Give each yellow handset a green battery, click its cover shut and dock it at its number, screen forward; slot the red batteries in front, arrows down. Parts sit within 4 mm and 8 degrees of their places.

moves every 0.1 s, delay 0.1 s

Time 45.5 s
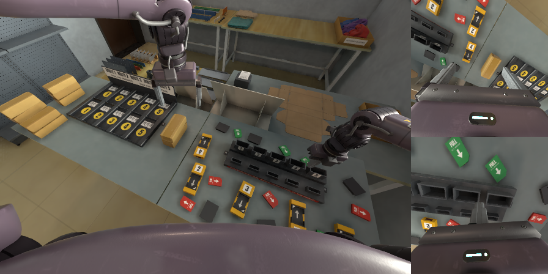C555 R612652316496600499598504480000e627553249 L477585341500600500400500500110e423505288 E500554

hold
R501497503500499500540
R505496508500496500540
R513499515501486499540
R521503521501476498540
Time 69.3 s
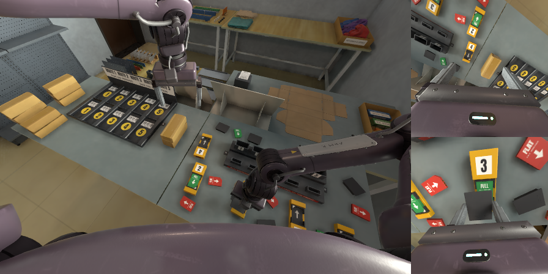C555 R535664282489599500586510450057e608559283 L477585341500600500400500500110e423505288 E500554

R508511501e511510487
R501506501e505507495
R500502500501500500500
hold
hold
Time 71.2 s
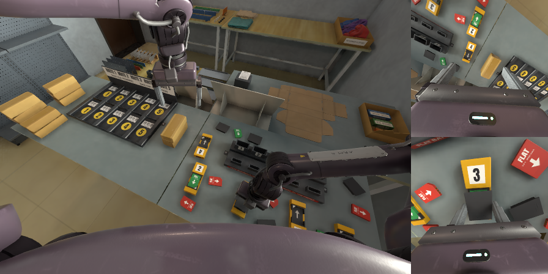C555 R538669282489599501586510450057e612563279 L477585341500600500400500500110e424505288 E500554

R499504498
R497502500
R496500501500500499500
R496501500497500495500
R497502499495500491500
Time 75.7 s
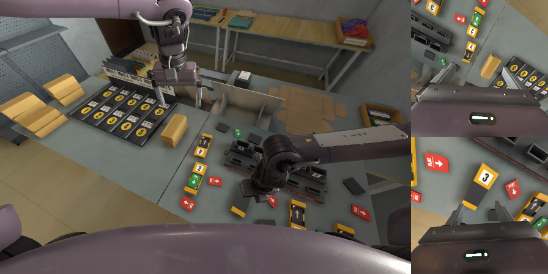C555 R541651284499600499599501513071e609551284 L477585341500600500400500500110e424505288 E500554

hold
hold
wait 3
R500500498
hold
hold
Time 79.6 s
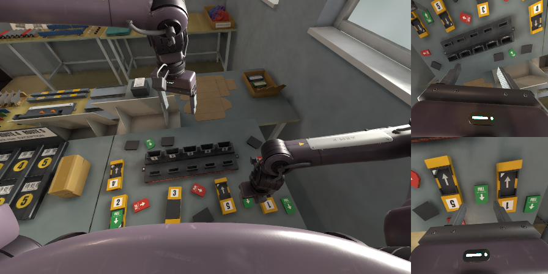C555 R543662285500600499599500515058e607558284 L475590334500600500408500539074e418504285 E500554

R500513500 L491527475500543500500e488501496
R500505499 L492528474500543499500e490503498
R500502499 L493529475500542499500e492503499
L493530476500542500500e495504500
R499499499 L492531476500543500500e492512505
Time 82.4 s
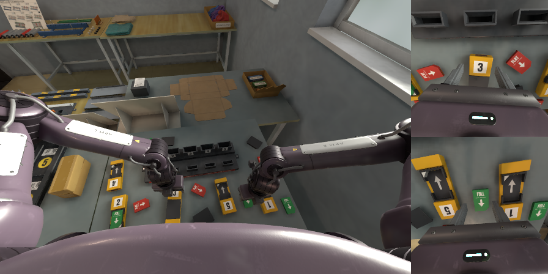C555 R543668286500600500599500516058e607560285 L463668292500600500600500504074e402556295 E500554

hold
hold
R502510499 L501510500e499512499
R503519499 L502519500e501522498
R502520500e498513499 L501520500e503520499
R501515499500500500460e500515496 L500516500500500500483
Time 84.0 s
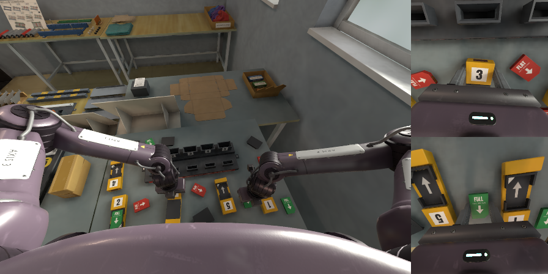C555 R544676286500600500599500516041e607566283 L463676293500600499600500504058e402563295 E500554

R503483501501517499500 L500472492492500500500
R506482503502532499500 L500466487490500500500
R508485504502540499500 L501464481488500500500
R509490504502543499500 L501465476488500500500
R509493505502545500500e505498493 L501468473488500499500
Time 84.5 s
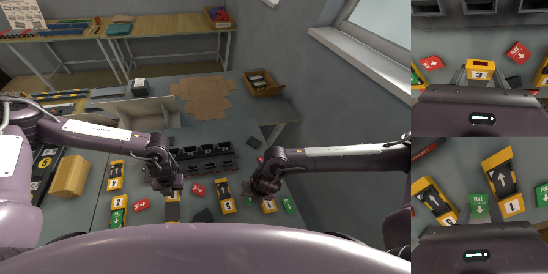C555 R547668288501600502594499467041e612564279 L464660286500598482600500504058e399555294 E500554

R509494504503545500500e506498493 L501474471489500499460
R509495504503545500500e506499493 L500481475491500500490
R509496504503545500500 L500487480493500500490
R509496505503544501500 L500493489496500500490
R509497504503544501500
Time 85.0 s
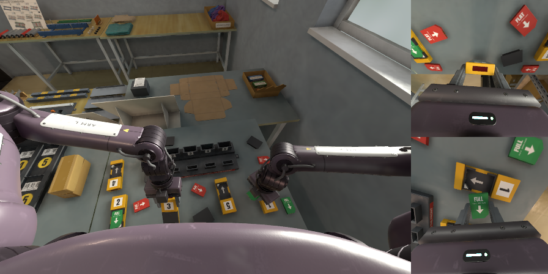C555 R552665291504600505536503407041e616563274 L464649274501594466600500504058e397552292 E500554

R509498504503545501500
R509498505504545501500e503500495
R509498504504545502500e502499494
R508499504505545502500e504500494
R508500504505544502500e503503494
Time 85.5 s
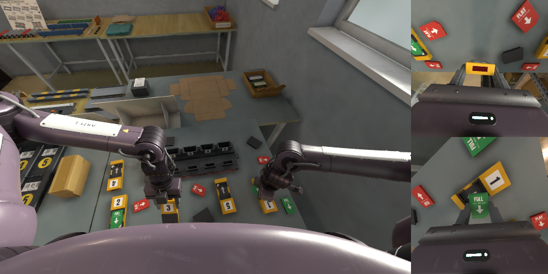C555 R558665293506600507453509412041e618564270 L464649274501594466600500504058e397553292 E500554

R509500504504543502500e503502495
R508500504504541503500e502501495
R507502504504536503500e502500496
R505504502504527502500
R503505501503518501500
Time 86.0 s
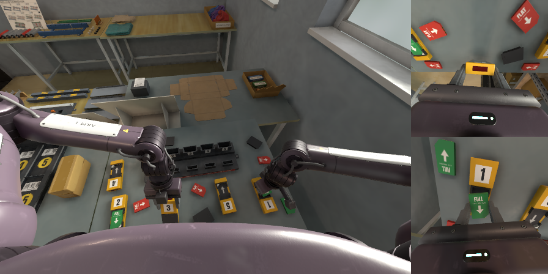C555 R562666296508599510406511469041e620564266 L464649274501594466600500504058e397552292 E500554

R501505500501509500500
R500504500
hold
hold
hold
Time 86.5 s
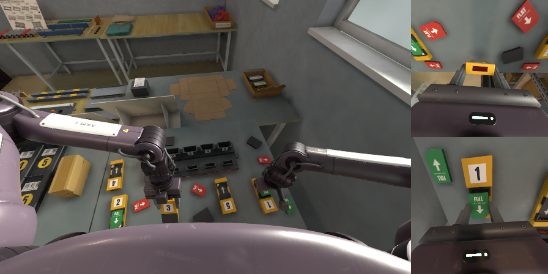C555 R563668297509599510402511481041e619565267 L464649274501594466600500504058e397552292 E500554

hold
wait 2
L500494500499498501500
L501487504499493502500
L503481514499481506500e502487500
L504477523498469511500e507479503
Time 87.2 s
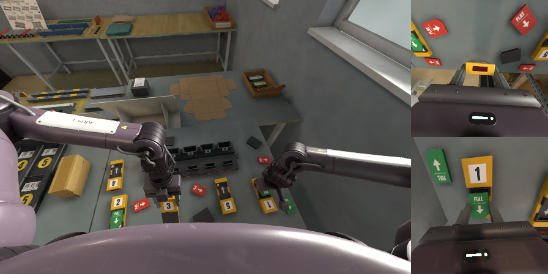C555 R563668297509599510403511481041e619565267 L465644277502594465598505519058e397549292 E500554

L506477529498462514500e509480505
R500499499 L507480532498458516500e514479507
L507483533498457516500e514482507
L507484532497457516500e517482507
L506485531497457516500e518485507
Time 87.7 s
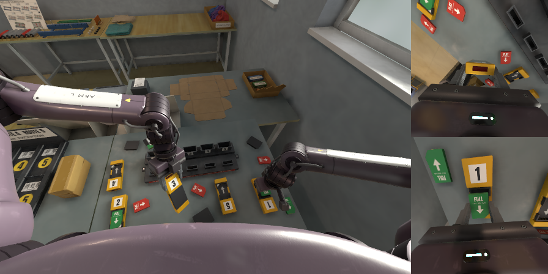C555 R563668296509599510403511480041e619565267 L469634294503593462551531580058e403538295 E500554

L506486532498458516500e519485507
L506488532497458517500e520488508
L506488532497457517500e524489508
L507489532497457517500e525488507
L507489532497458517500e526493508
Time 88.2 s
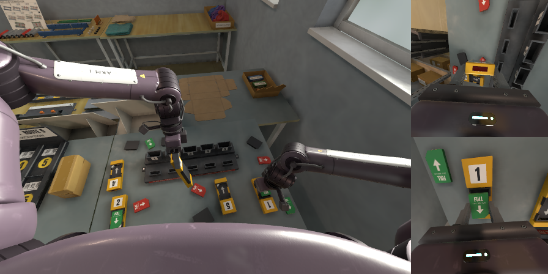C555 R563668296509599510403511480041e619565266 L472627313505592460466539586058e414531299 E500554

L506490531497458518500e529494508
L506491532497458518500e531496508
L506492532496458518500e534497507
L506494530496458518500e538499507
L506495529497462517500e537503506
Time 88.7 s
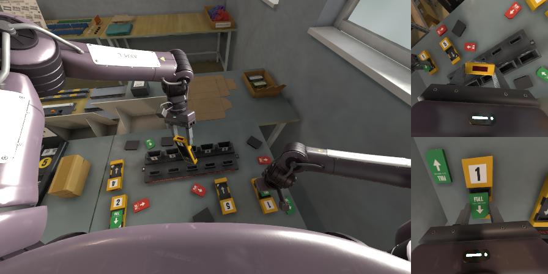C555 R563668296509599510403511481041e619565266 L476623331506590458406519528058e431529302 E500554

L505497525497466515500e537507505
L503501519498474511500e532510504
L501504512499483508500e524512503
L500505505499491504500e514510502
L499503499
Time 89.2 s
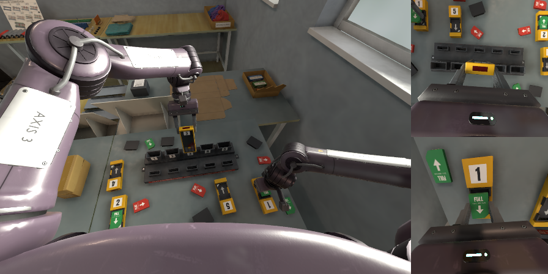C555 R562668296509599510403511481041e619565266 L478624341507590457401500485058e444533304 E500554

L498501498
hold
hold
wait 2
L498499496
L497499495
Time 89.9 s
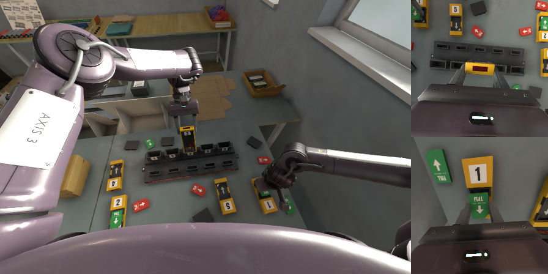C555 R563668296509599510403511481041e619565266 L478625341507590457401500485058e444533304 E500554

hold
hold
L499499498
hold
hold
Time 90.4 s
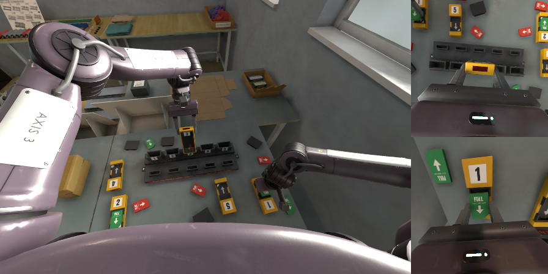C555 R563668296509599510403511480041e619565266 L478625341507590457401500485058e443533304 E500554

hold
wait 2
R499503498501501501500 L495499497500500494500
R500507498 L491500497500499489500
R499507498 L491505497500499492500
R497503498 L495509498
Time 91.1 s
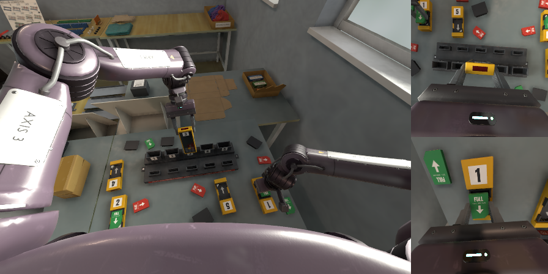C555 R563670296508599511402510482041e619566266 L476625341516589457402510484058e433535304 E500554

R498501497 L497506498
R498501495499500501500 L497501497500500501500
R498501496496500503500 L501504498499500506500
R498502498493500506500 L507508499498500510500
R499503499493500506500 L509513499499500508500
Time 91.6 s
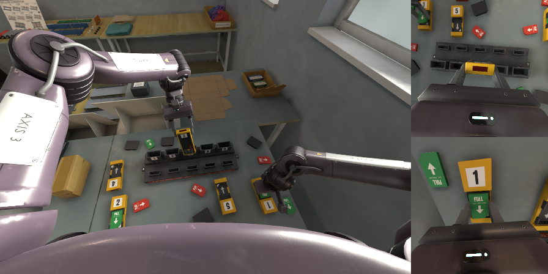C555 R562671295505600507402506481041e620566265 L476628341512589455401505484058e443536306 E500554

R500503500495500504500 L505519498
R499504500497500502500 L501525498
R498505501 L501530497
L501531496
R500499502 L500501502500500500500
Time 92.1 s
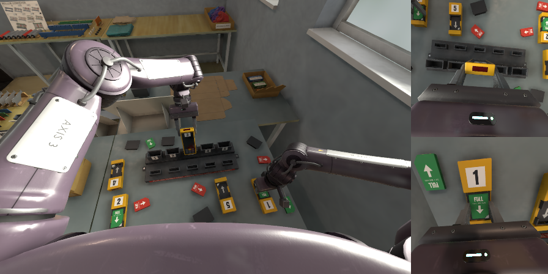C554 R562674296500600500402500481041e619567267 L478629343508588454401500483057e449539307 E500554

hold
hold
hold
hold
R500499499500500500511
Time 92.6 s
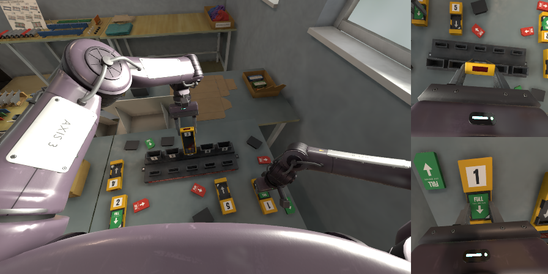C555 R562674295499600500402499481041e619567265 L478629343508588454401500483058e448539305 E500554

hold
hold
R499499499
R498497499 L499499497
R498493499 L499494497
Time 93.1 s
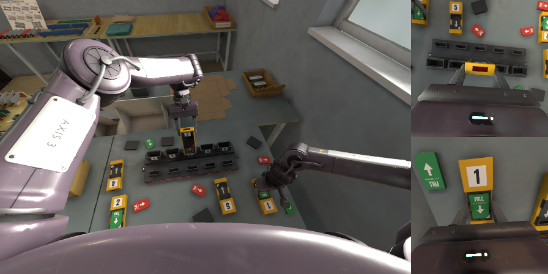C555 R562674295499600500402499481052e619566265 L478629343508588454401500483058e448538305 E500554

R502487497500500500506 L498490496501500500500
R512479492500501499500 L497489495507500501500e479487499
R522475485 L497489495511501502500e468484497
R532482479501502500500 L497492495510501502500
R539492476501502500500 L498496496507500501500
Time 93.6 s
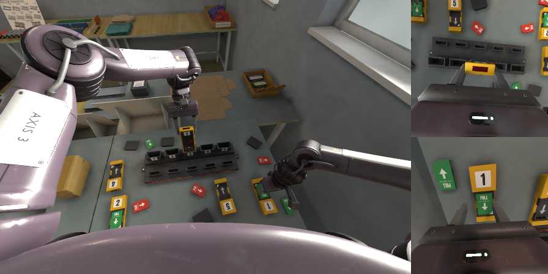C555 R569664290500600500402500482058e626560251 L478625341505593464401500484058e436532304 E500554

R539501478500502500500 L500499498504500500500
R532506481 L500502500
R523508486500501499500
R514508491500501499500
R506506495
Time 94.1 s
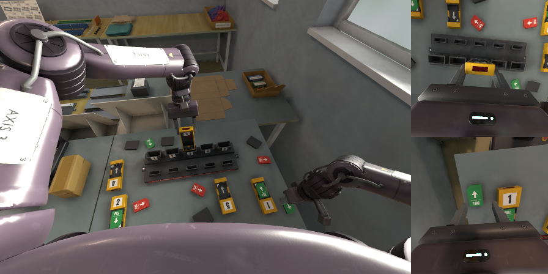C555 R586666281500600500401500485058e628555235 L477626342505595469401500485058e433532304 E500554

R501503498
hold
hold
hold
hold
hold
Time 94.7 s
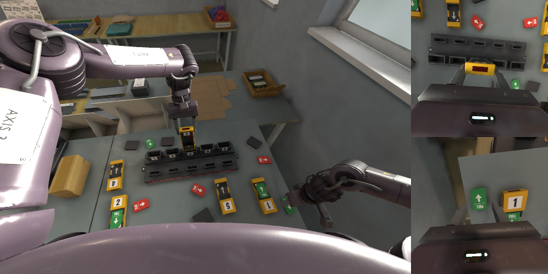C555 R587668281500600500401500485058e629555235 L477626342505595469401500485058e433532304 E500554

L498498499
R498498499
hold
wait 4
L503502500499500506500
L508504502498499510500
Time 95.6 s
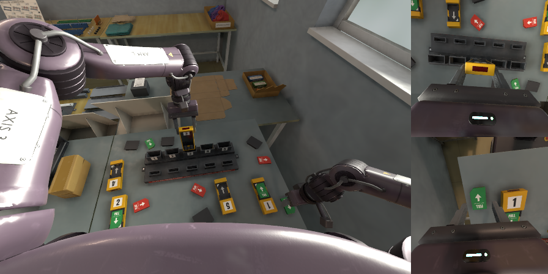C555 R587667281500600500401500485058e629555235 L477626342504595469401499484058e437532304 E500554

L508507501498499508500
L503509499
L501507498
L501502499500500498500
R498499499 L495503497501500494500
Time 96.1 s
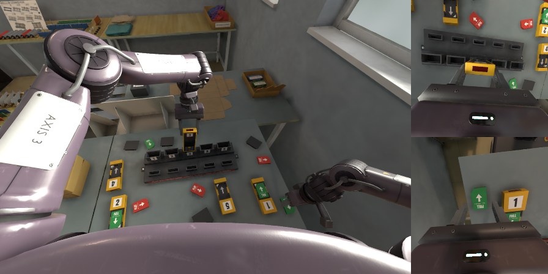C555 R587667281500600500401500485058e628555235 L480630343495594467402489484058e446536305 E500554

L490506496502500490500
L490510497501500491500
L494513498
L498514498
L500513498
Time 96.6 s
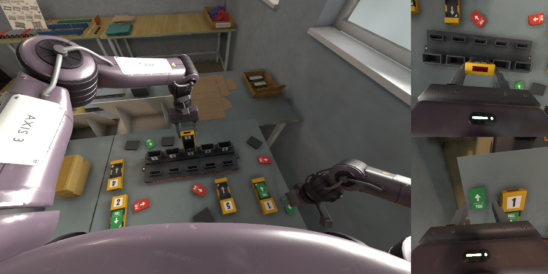C555 R588667281500600500401500485058e629555235 L478635343506595468401501484058e436539306 E500554

L499507498
hold
hold
hold
R500510499500499500500
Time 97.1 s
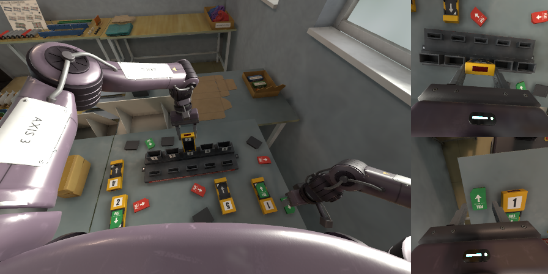C555 R587668281500600500401500485058e629555236 L478637343506595469401500484058e436540306 E500554

R501519498500498500500
R500520498500498500500
R500515498500499500460 L498503497500500501510
R499508499500499500460
R499502499500500500460
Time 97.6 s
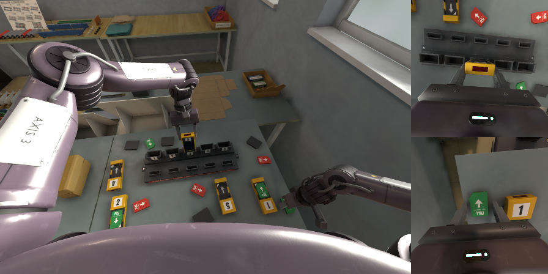C555 R588676280500600500401500483058e628558240 L478637343505595468401500484058e436540306 E500554

L498503498500500500500
R499499499500500500460
R499499500500500500460
R499498499501500500490 L499498498
R499493499501500500490 L499493496
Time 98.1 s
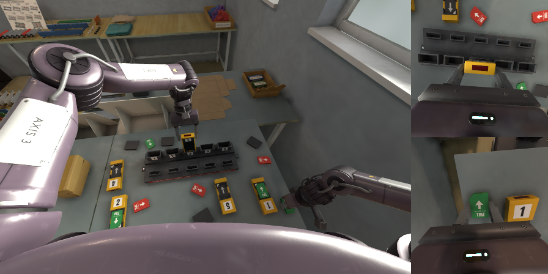C555 R588676280500600500401500483041e628557239 L478638343505595468401500484068e435540306 E500554

R497486499500497499490 L497486495
R487480502500484499500 L490474497502498501500e493481496
R475477504501469499500 L480468502503496502490
R468480506501460498500 L464485510505493503500
R465486506501456498500 L449508516508489504500
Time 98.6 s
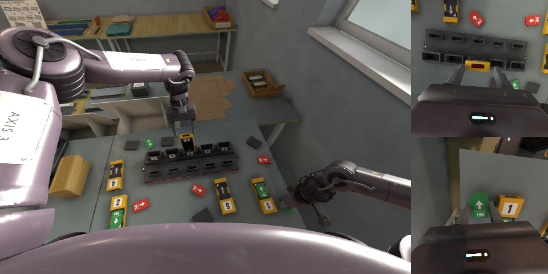C555 R580668282501600501412501452041e627558242 L472628343504596472402499480068e427533303 E500554

R463490508501454498500e491508536 L444523519508488504500
R463492507500453497500e489508542 L445529518508489503500
R465494507500454496500 L449532517508490503500e472525495
R465496505500455497500 L451533515508490503500e472532494
R465496506500454497500 L452536514508490502500e476536493
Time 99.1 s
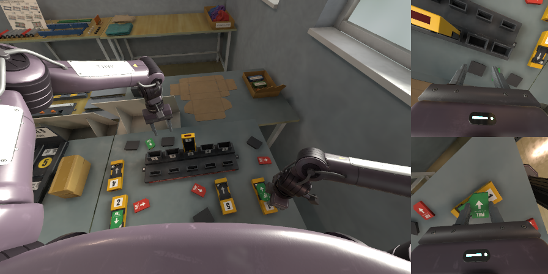C555 R561664286504600504482504402041e621563263 L443642353502599487409497459058e410544300 E500554

R464497506500454497500 L455538513508491502500e482534494
R464498507500454496500 L460538510506493502500e491531495
R465499507500454496500 L467536508505494501500e497526498
R465500507499454496500 L477530505504496501500
R465500506499455495500e457494541 L486522501
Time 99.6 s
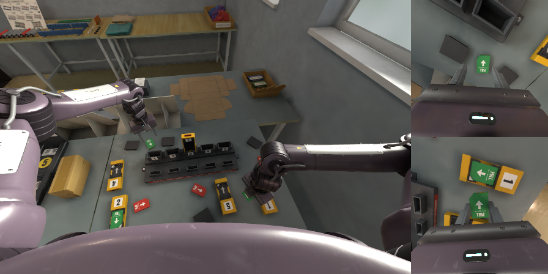C555 R542663290506600507565502424041e605567285 L422663359500600498416499446058e405558296 E500554

R465501506499455495500e454491538 L494513499
R466502507499455495500e456496529 L498505499501500500500
R468503505498458495500e461500522 L500501498
R472504504499463496500e465500516 L501499498
R480507503499473497500
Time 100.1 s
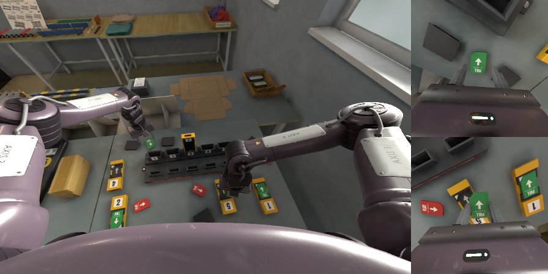C555 R524664294508599510600492498041e582565301 L419668360500600500416500446058e405560296 E500554

R488510502499482498500
R495508500
R499505499500498500500
hold
hold
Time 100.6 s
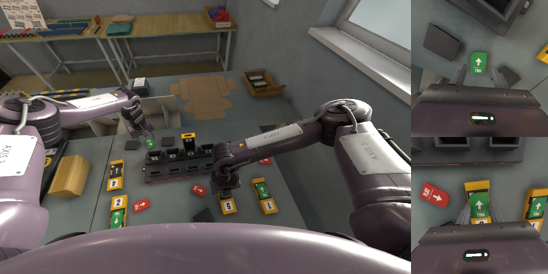C555 R518668295509599511597489521041e576566302 L419668360500600500416500446058e405560296 E500554

hold
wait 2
R502499499 L502498498
L503498498
R502500499
L501499499
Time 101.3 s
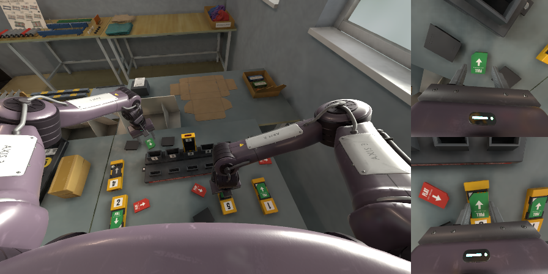C555 R519668295509599511597489521041e577566302 L420668360500600500416500446058e405560296 E500554

hold
hold
hold
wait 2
R501503498500499501500
R501507498
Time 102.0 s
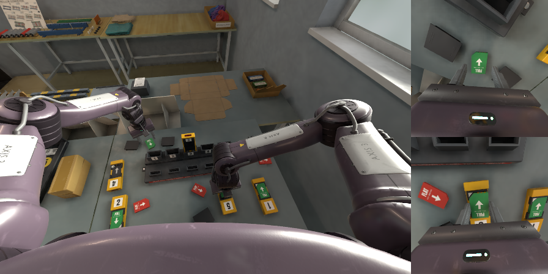C555 R519669295508599511597490521041e577567302 L420668360500600500416500446058e405560296 E500554

R502506499
R501503499
R499501496
R497500494499499501500
R498501496496499503500
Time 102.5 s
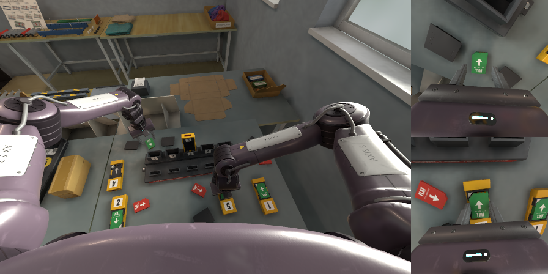C555 R519671294507599510597491522041e577568301 L420668360500600500416500446058e405560296 E500554

R500502498493500505500
R501503499493500506500
R501504500495500505500
R501505500497500503500
R501505499
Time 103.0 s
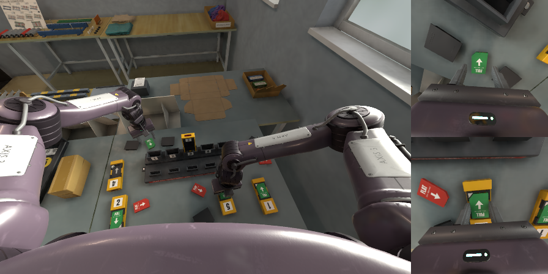C555 R518673294499600500597501523041e584569299 L420668360500600500416500446058e405560296 E500554

hold
hold
hold
L501509498500499500500
L501519498500498500500e511518502
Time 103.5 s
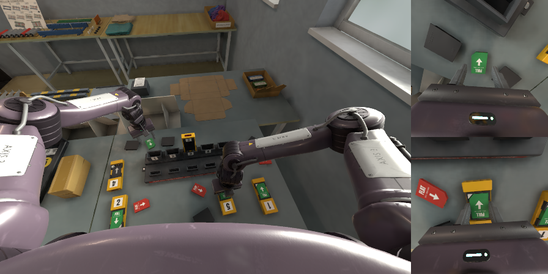C555 R518674294499600500597501523041e584569299 L420669360500600500416500445058e405561297 E500554

L502519498e511520502
R501500499500500500511 L501515499500499500460e511515501
L501508499500500500460e509508501
L501501498501500500460
hold
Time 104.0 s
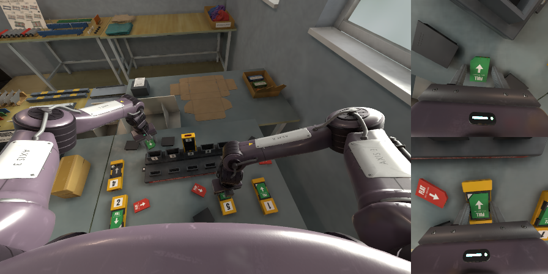C555 R519674294499600500597501523052e584569299 L420677360500600500417500444048e408567297 E500554

L500498498500500500460
L501499499500500500490
R500499499 L501498499500500500490
R501494499 L501493498500500500490
R499487498500502500522 L500486497500503500500
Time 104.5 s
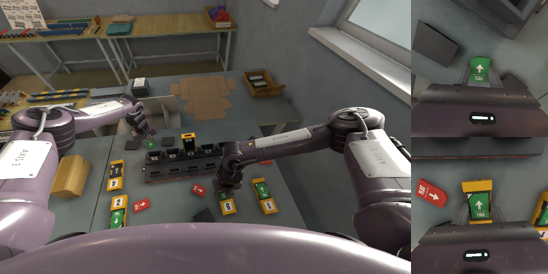C555 R519673294499600500597501523052e584569299 L420676360500600500417500444041e407567296 E500554

R493478490500512500500 L495479492501516500500
R485472480500524500500 L490476485501531499500
R478478473500534499500e479499509 L487480481501540499500e479477489
R475488468500539499500e466496513 L486487480502544500500e482479489
R474495467500542500500e460496512 L486491480502545500500e483485488
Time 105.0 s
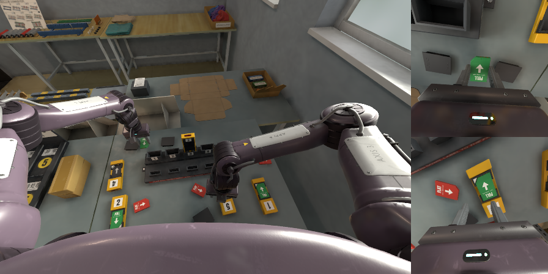C555 R510663283499600500597500475052e575567303 L415666353501600502400501499041e395556291 E500554

R475499468500542500500e458499509 L486493480502545500500e481491485
R478503470499539500500e461504505 L487494480502545501500e483497483
R480506473499534500500e466506502 L487494480502546501500e483497483
R485508479500526500500e472504501 L487494480503546501500e482499481
R490509486500518500500e481506499 L487496480503546501500e484498481
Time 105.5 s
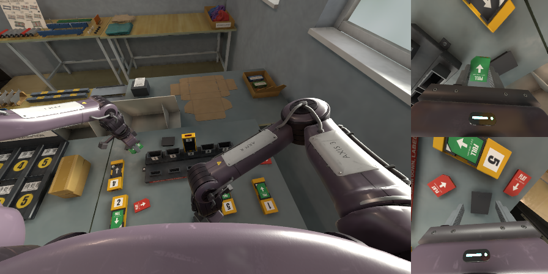C555 R498665268500600500560500420074e555569305 L407663343504600505435499576041e385552280 E500554

R495507492500510500500e492506499 L487497479503546502500e485500480
R499504497500504500500 L487497480504545502500e485501479
R501502498 L487499480504545502500e486502479
L487499481504546502500e488502480
L487499480504546503500e489503479
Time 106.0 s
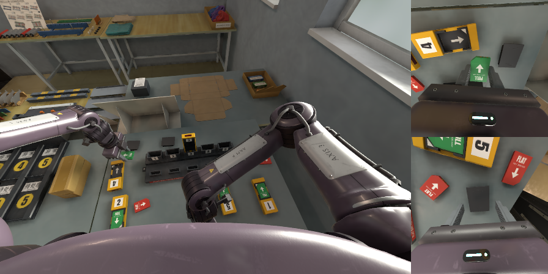C555 R496667266500600500553500415074e553571305 L399663332506600508516492598041e376552267 E500554

L486500480504546503500e490503480
L487501480504546503500e491505480
L487501481505545503500
L488503482504541503500
L490505484504536503500
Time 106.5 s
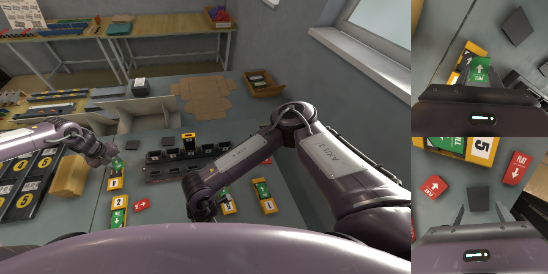C555 R497667267500600500553500415074e553570305 L392664322507599510585489552041e371553255 E500554

L493507488503528502500
L495509491502518501500
L498507495501509501500
L500504498
hold
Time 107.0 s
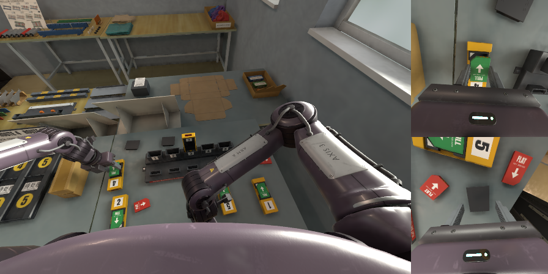C555 R497667267500600500553500415074e553570305 L389668318508599511597489524041e370554252 E500554

hold
hold
hold
L501499499
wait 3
L500498500
L500498502500501500500
L500502502
